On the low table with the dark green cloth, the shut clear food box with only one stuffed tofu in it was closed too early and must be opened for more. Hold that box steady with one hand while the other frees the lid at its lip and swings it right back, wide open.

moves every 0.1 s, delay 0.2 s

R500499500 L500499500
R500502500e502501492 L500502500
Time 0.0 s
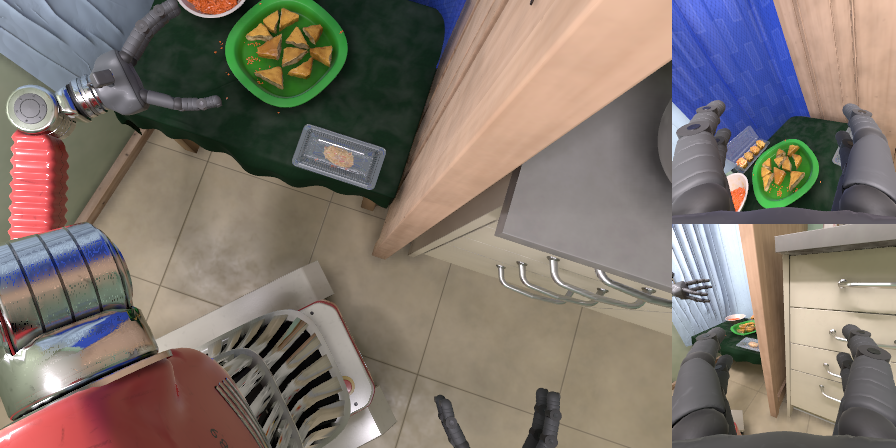C581 R554671214493507599600501507126t518426647i518574647m482574647r482426647e482685132 L441669342590507542537537415126t518574647i518426647m482426647r482574647e390670235

R500509500e506506479 L500508500e503509500
R499517499e508512472 L500516499e504516500
R499524500500500501500e509515471 L500523500500500501500e505521500
R500526500e509515474 L499526500e507522500
R500524499e508514479 L499524500e506521500
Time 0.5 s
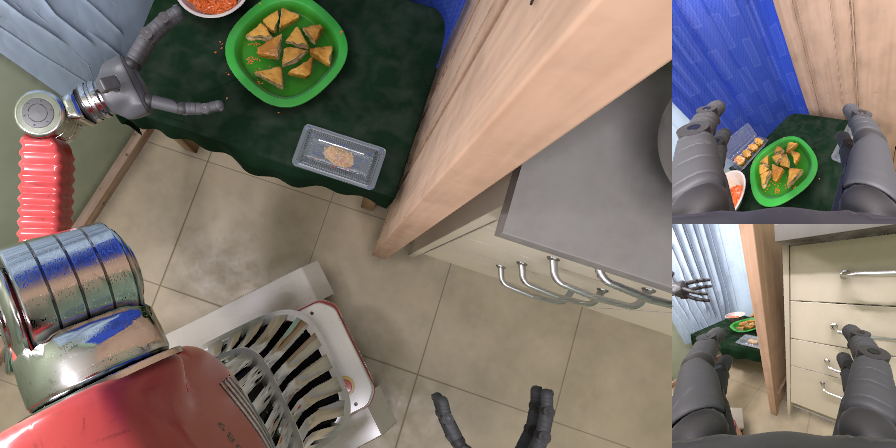C581 R554679214493507599600501507126t518426647i518574647m482574647r482426647e485690121 L441676342590508542537538415126t518574647i518426647m482426647r482574647e391676235

R500521499e507515484 L500520500e505519500
R500518500e507515485 L500519500e504519500
R500517500e508514485 L500518500e504519500
R500516500e510513483 L500517500e504519500
R500510500500500499500e512512483 L500511500500500499500e503518500
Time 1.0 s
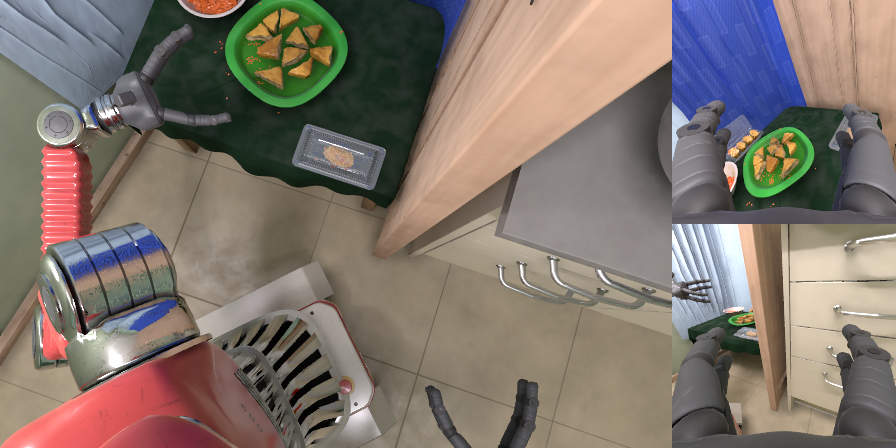C581 R554691213493507599600501507126t518426647i518574647m482574647r482426647e490697112 L441689342590508542537538415126t518574647i518426647m482426647r482574647e394687235

R500502500e510505486 Le503511500
Re505499493
hold
hold
hold
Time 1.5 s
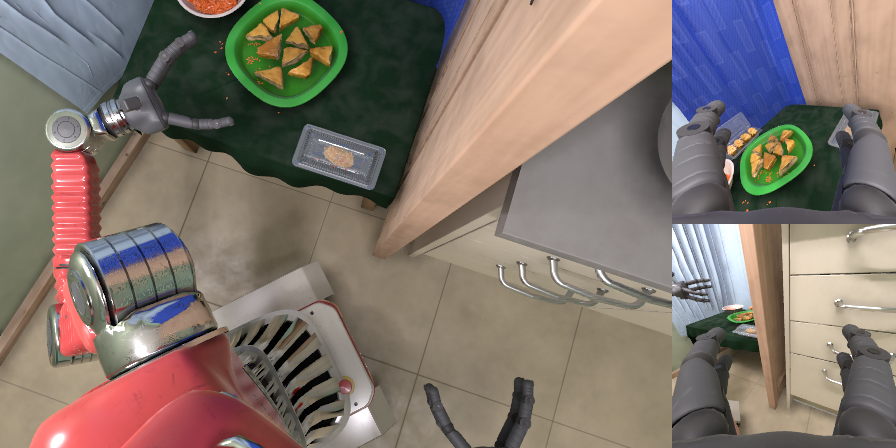C581 R554693213493507599600500507126t518426647i518574647m482574647r482426647e494700106 L441691342590507542537538415126t518574647i518426647m482426647r482574647e395692235

Lt500499501i500501500m500501500r500499500
L500499500t500479508i500511505m500511505r500489505
Lt500446510i500525509m500525509r500475509
Lt500419499i500547509m500547509r500453509
Lt500410476i500554505m500554505r500446505
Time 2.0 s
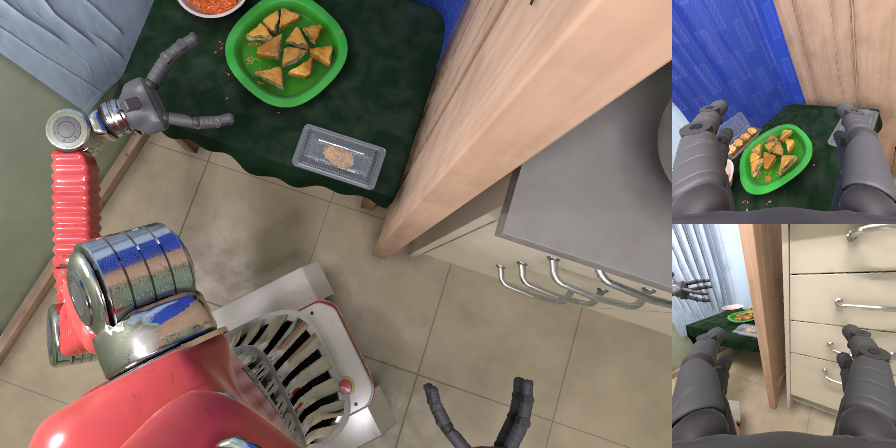C581 R554694214493507599600501507126t518426647i518574647m482574647r482426647e493700106 L441692342590507542537538415098t518550655i518436651m482436651r482564651e395692235

Lt500439474i500539501m500539501r500461501
hold
Lt500489493i500521498
Lt497493494i500525495m500509495r500491495
Lt492502498i500527483m500507483r500493483
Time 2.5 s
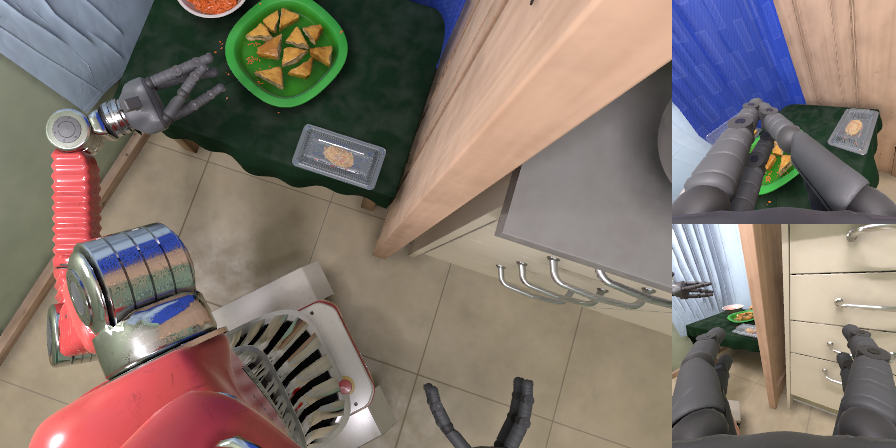C581 R554694214493507599600501507126t518426647i518574647m482574647r482426647e493700106 L441691342590507542537538415000t518477644i518467658m482488656r482512656e395692235

Lt486515500i500521464m500502465r500499465
Lt486520501i500515456m500498458r500503458
Lt492515501i500509466m500495471r500505469
Lt495510501i500498483r500501485
Lt498504500i500497494m500497494r500503497
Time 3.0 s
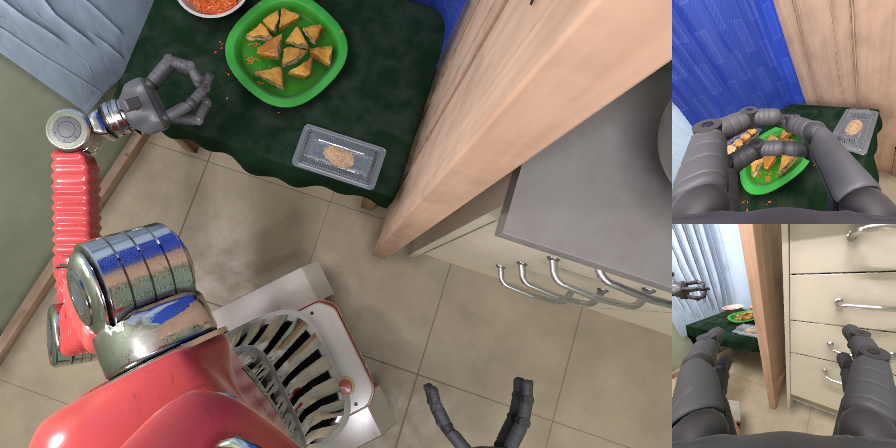C581 R554694214493507599600501507126t518426647i518574647m482574647r482426647e493700106 L441692342590507542537538415000t502497645i518490616m482492614r482509613e395692235

Lt499502500i500499496r500502498
Rt500501501i500499500m500499500r500501500 Li500500498
Rt500521507i500492504m500492504r500508504 Lt500500501
Rt500554510i500470509m500470509r500530509 Lt500499501
Rt500581499i500448509m500448509r500552509
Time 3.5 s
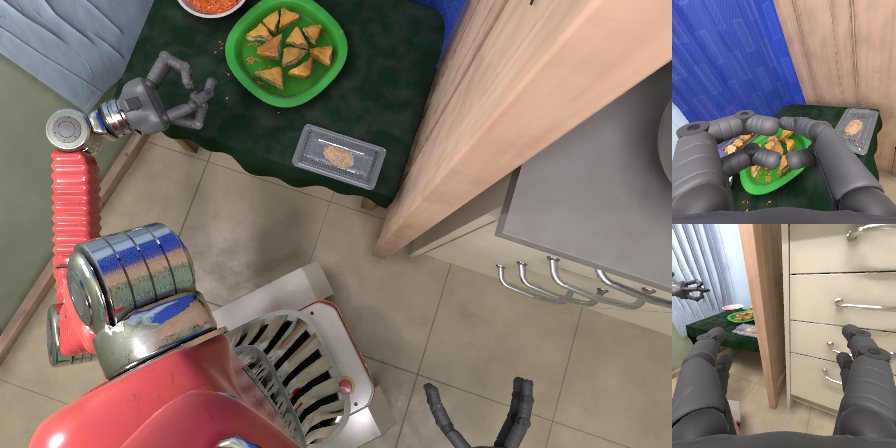C581 R554694214493507599600501507124t518432649i518572648m482572648r482428648e493700106 L441692342590507542537538415000t500501646i518488609m482489608r482511608e395692235

Rt500591475i500447505m500447505r500553505 Li500501499
Rt500561474i500466501m500466501r500534501
Ri500485499m500485499r500515499
Rt500513491i500482498m500495499r500505499
Rt497508494i500478495m500492495r500508495
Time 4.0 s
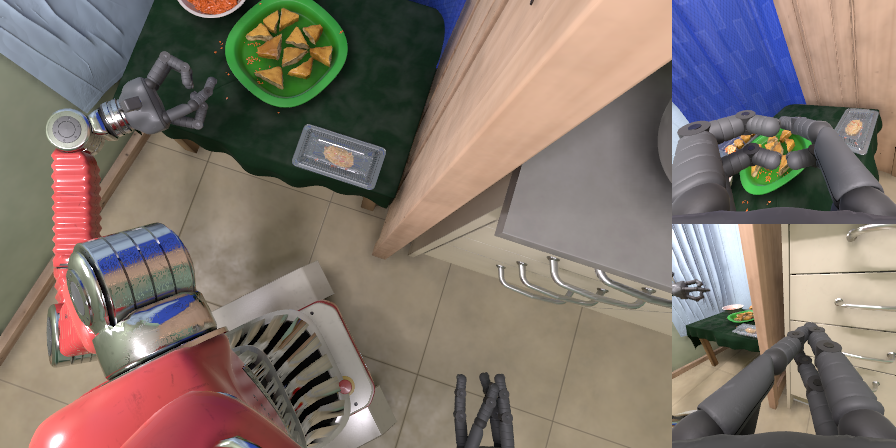C581 R554694214493507599600501507000t518523644i518533658m482515657r482485657e493700106 L441692342590507542537538415000t500500647i518488608m482489608r482511608e395692235

Rt492498498i500475483m500491484r500509484
Rt485484501i500479464m500494465r500506465
Rt486481501i500484456m500504459r500496459
Ri500488466m500504471r500496471
Rt496490501i500501484m500504487r500496487
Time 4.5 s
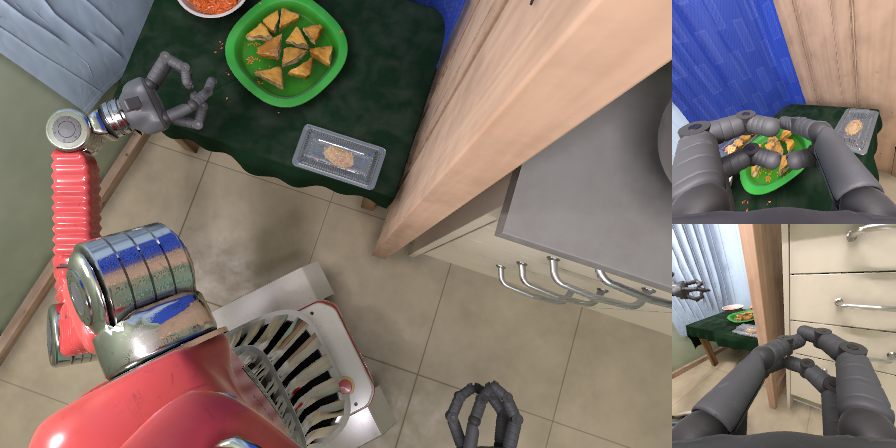C581 R554694214493507599600501507000t504508645i518511627m482507625r482493625e493700106 L441692342590507542537538415000t500500647i518489608m482489608r482511608e395692235

Ri500503495m500504497r500496497
Ri500502497m500502496r500498496
R498499502500500498500t499500500i500501498 L501500500501501500500
R493498510497502493500t500501500 L506503500505505503500
R487497519494504488500 L512507501509509506500
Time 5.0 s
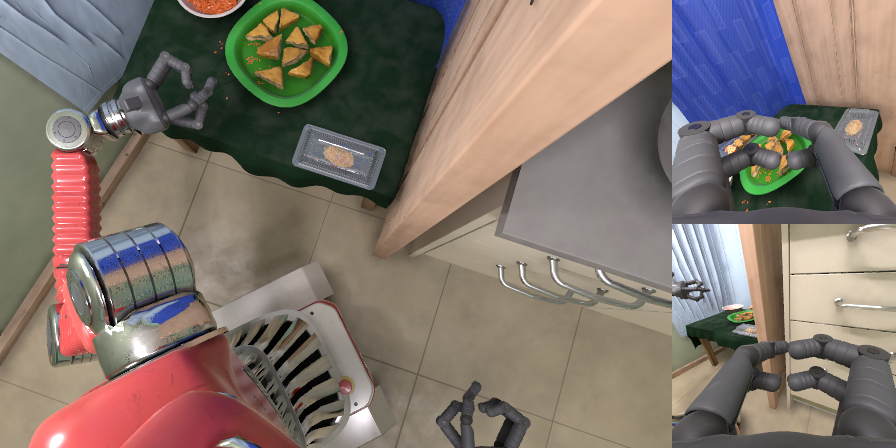C581 R554694214493507599600499507000t500499646i518512610m482511609r482489609e493700106 L442692342590507542536538415000t500500647i518489608m482489608r482511608e395692235

R481498527492505483500t500501500i500499499e493502504 L517509502513513508500
R477501532491505480500e489504510 L520511502515515510500
R473505535489505479500t500500501e473509530 L522512503516516511500
R471509537487504478500e460510545 L524513503518518512500
R471514538487503478500e461506545 L525514503519519512500
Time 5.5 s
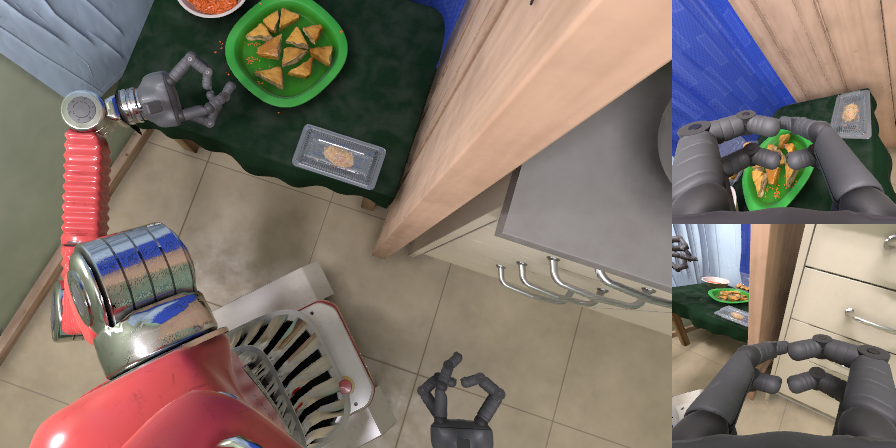C581 R544695229506522597595469501000t500500646i518511609m482511608r482489608e486702113 L451697342596514522509561422000t500500647i518489608m482489608r482511608e395694247

R472518538487501479500e468502538 L525514502519519513500
R471522537487499481500e473499533 L526514502519519513500
R472524536487497483500e477498530 L526513502519519513500
R473526535488495484500 L526513502519518513500
R474527535489494486500 L525514502519518512500
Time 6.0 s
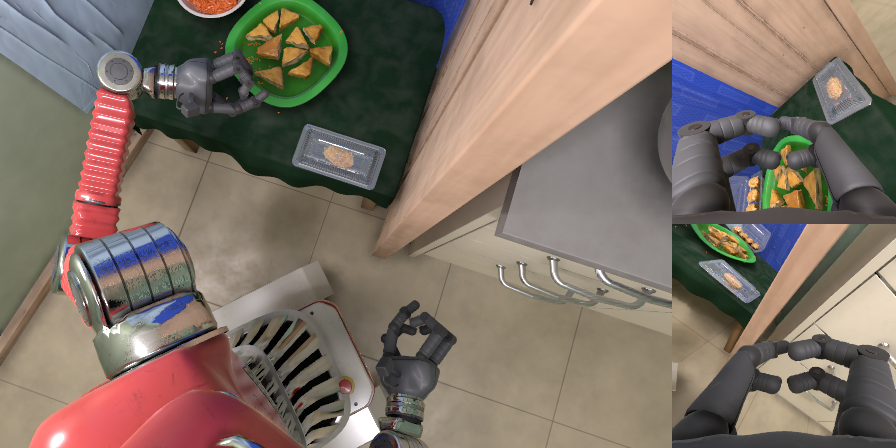C581 R528706249518540590577438512000t500500647i518511608m482511608r482489608e469703133 L465706343594534496468582453000t500500647i518489608m482489608r482511608e394693265

R475527536490493487500 L527513502519519512500
R476526535491491488500 L526513502518518513500
R476526536492489489500 L526513501519519513500
R477526538493488490500e524509520 L527513501520519513500
R479524539495486491500e539512519 L527513501519518512500
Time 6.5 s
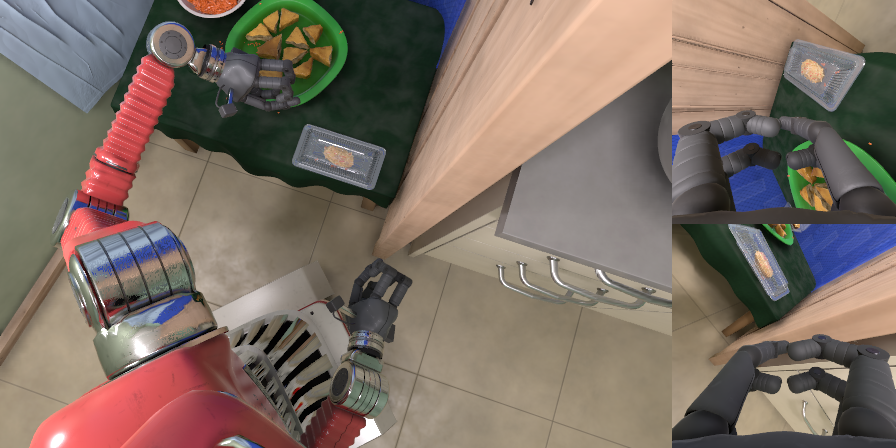C581 R514722269516551585556425535000t500500647i518511608m482511608r482489608e468704147 L479715343578559481440580499000t500500647i518489608m482489608r482511608e396690282

R480522540496484492500e554513520 L527513500519518512500
R481519542498482492500e563510525 L526513500519519512500
R483516543499480493500e568504531 L526513500518518512500
R486511539500481495500e559498532 L523511501516516511500
R491506530501485497500e543494527 L517508501513512508500
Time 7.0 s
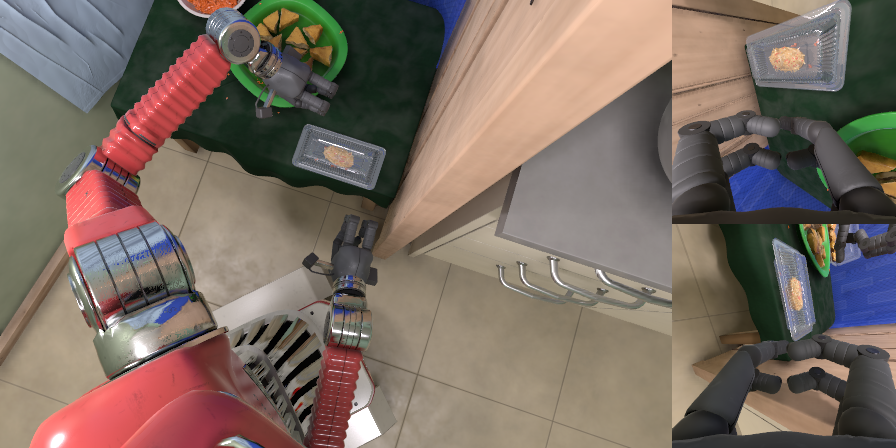C581 R503734291499554584530420552000t500500647i518511608m482511608r482489608e495709161 L493724344555582483432556547000t500500647i518489608m482489608r482511608e401685298

R495501518502491499500 L509504500508507504500
R498499507501496500500
L501499499
L500498500500500500500
hold
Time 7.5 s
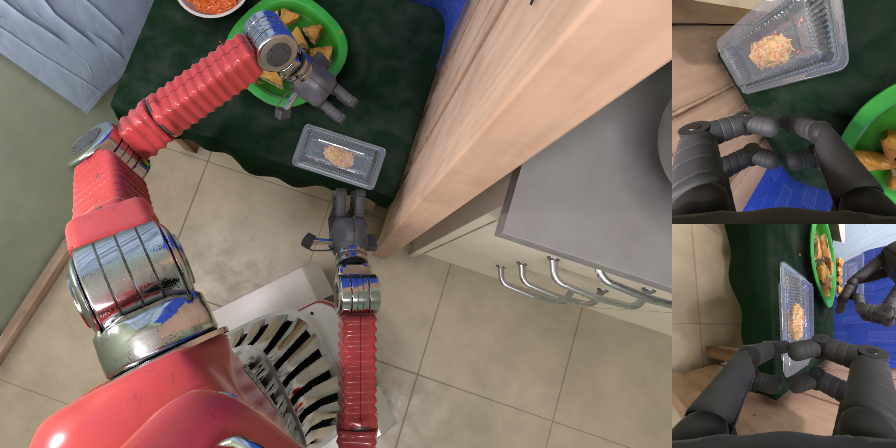C581 R500736300488554584519419555000t500500647i518511608m482511608r482489608e507707169 L498727344547588487435544562000t500500647i518489608m482489608r482511608e404683303

hold
R500498500
R500497499 L499498499
hold
hold
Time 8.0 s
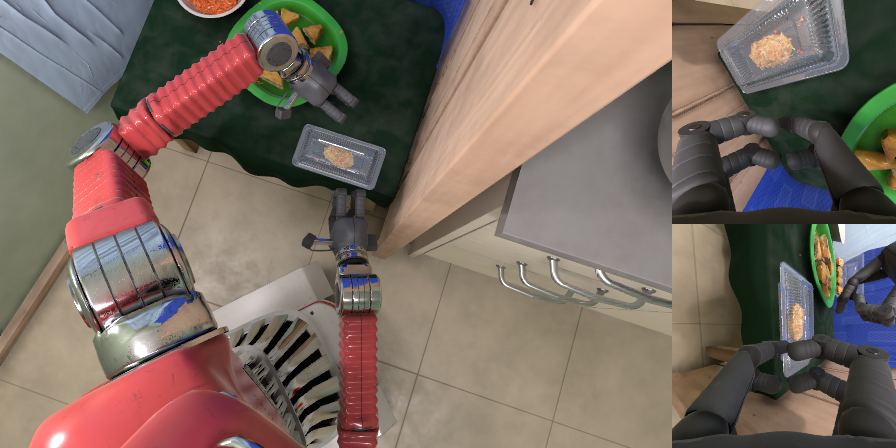C581 R500735300488553584519419555000t500500647i518511608m482511608r482489608e507707169 L498727344546588487435544562000t500500647i518489608m482489608r482511608e404683304

hold
R500501502 L508504494500501503500
R500504505 L517511488499503506500
R500507508 L523518486499504508500
R499509509 L523523485499504508500
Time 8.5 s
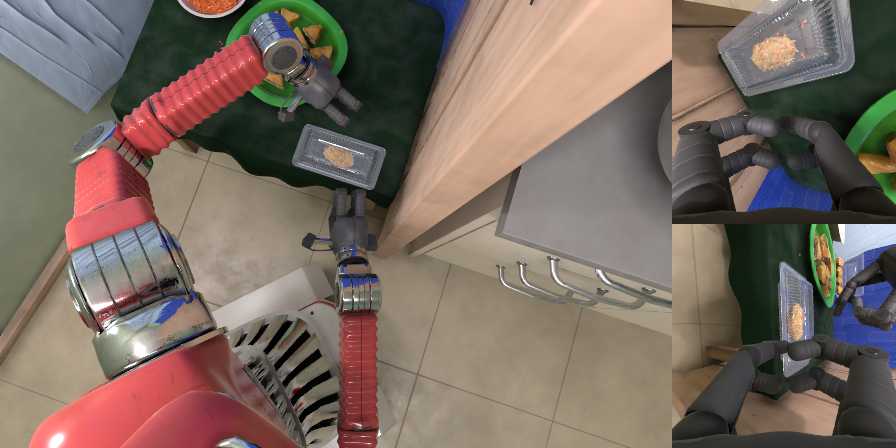C581 R500736301488554584519419555000t500500647i518511608m482511608r482489608e507707170 L501729341542590486434541563000t500500647i518489608m482489608r482511608e408683306

R499507507 L518523488
R499505505e506498505 L512520490
R500502502 L505511491
L499504492
L497500494
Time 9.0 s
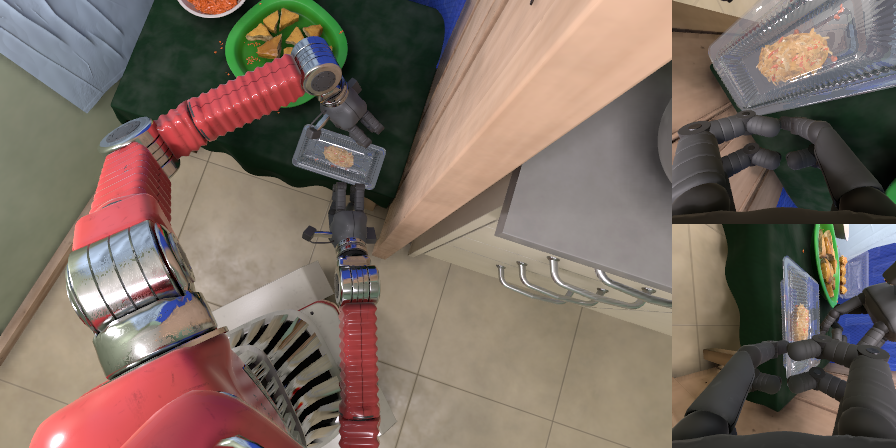C581 R500740304488554584519419555000t500500647i518511608m482511608r482489608e508706173 L510740335535592484433537565000t500500647i518489608m482489608r482511608e416687307

hold
hold
hold
Lt500499500
hold
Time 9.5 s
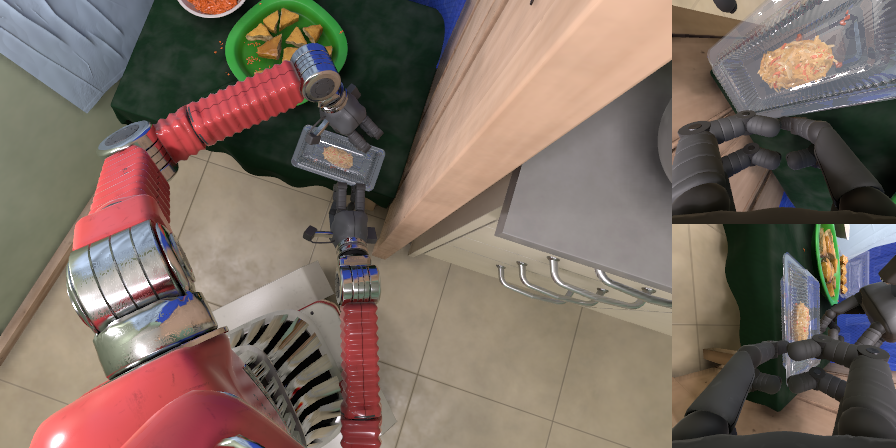C581 R500740304488554584519419555000t500500647i518511608m482511608r482489608e509706173 L509741334535592484433537565000t500500647i518489608m482489608r482511608e415687306

hold
hold
hold
hold
hold
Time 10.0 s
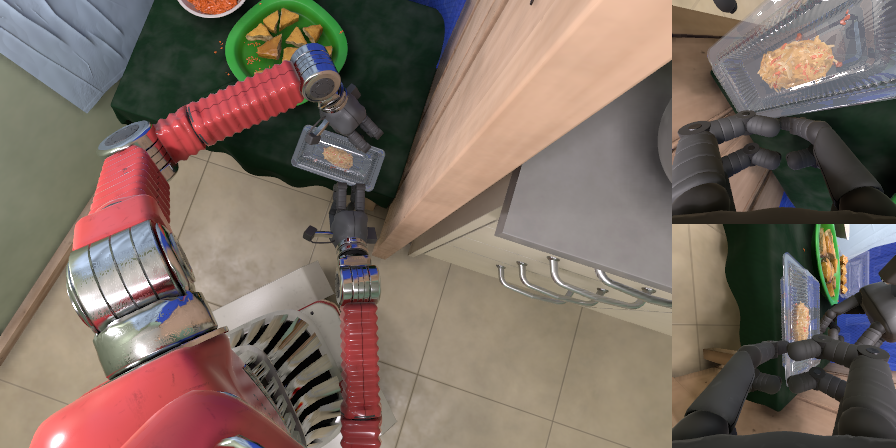C581 R500740304488554584519419555000t500500647i518511608m482511608r482489608e509706173 L509741334535592484433537565000t500499647i518489608m482489608r482511608e415687306

hold
hold
hold
R499499501
R499500502500499500500
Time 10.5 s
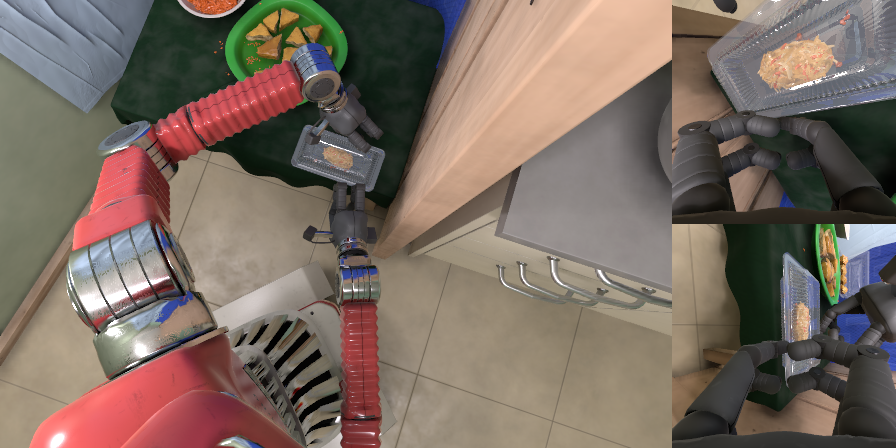C581 R500740304488554584519419555000t500500647i518511608m482511608r482489608e509706173 L509741334535592484433537565000t500499647i518489608m482489608r482511608e415687306

R500500504
R502499505
R502498506e506497507
R502498506501500501500e510497507
R501499504503499507500e520496503
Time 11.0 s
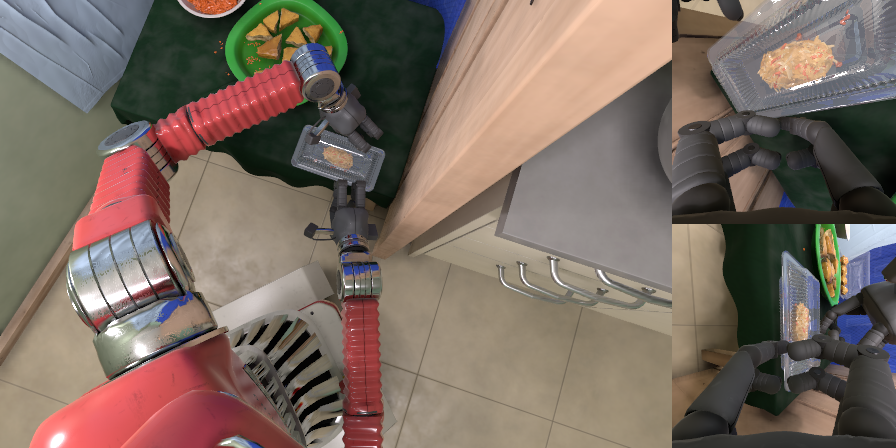C581 R501741306488554584519419555000t500500647i518511608m482511608r482489608e510705175 L509741334535592484433537565000t500500647i518489608m482489608r482511608e415687306

R502500502504499513500e526496500 Lt501500500
R503500500505498515500t500501499
R503500500506498516500
R503500500506499515500
R501499501505499514500t500501500
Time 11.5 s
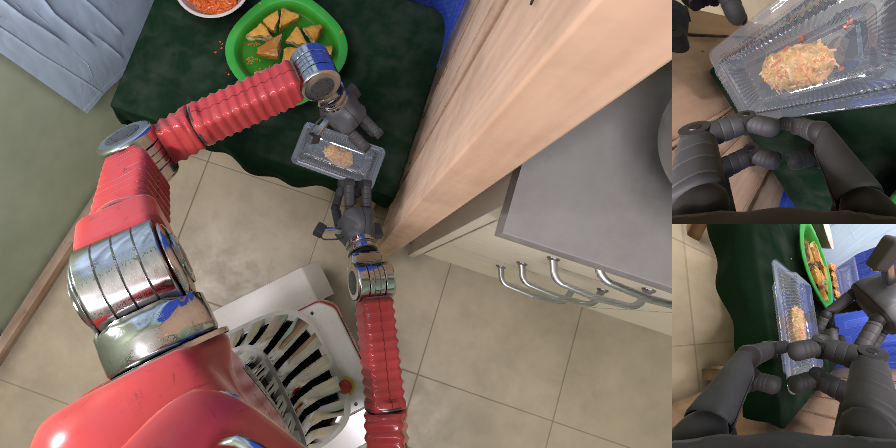C581 R501741307475543587535421550000t500499647i518511608m482511608r482489608e523702175 L509741334536592484433537565000t500501647i518489608m482489608r482511608e415687306

R503501500504499512500
R505502500502500509500t500502500e509494504
R504501500502500507500e482508497 Lt501498500
R501500500503499507500e478510496
R501499500503499507500
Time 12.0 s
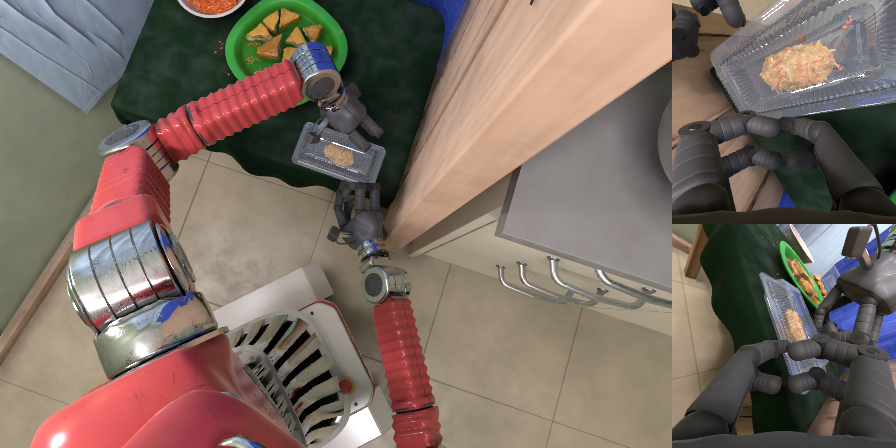C581 R501741307466532588550426546000t501501647i518511608m482511608r482489608e530699177 L509740334536592484433537565000t500501647i518489608m482489608r482511608e415687306

R501499500503500505500t499499500 Lt502498500
hold
hold
hold
hold
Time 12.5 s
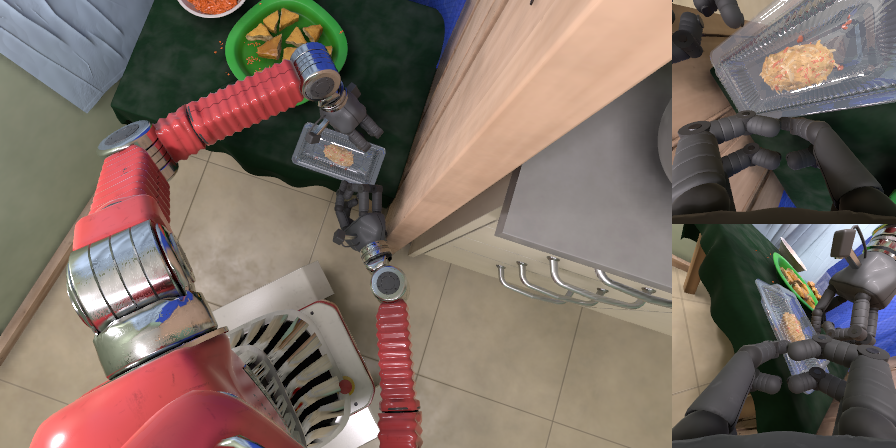C581 R502741307463526589555429544000t501501647i518511608m482511608r482489608e524701176 L509740335536592484433537565000t500500647i518489608m482489608r482511608e415687306

Rt499499499
hold
hold
Rt499499500 Lt502498500
hold
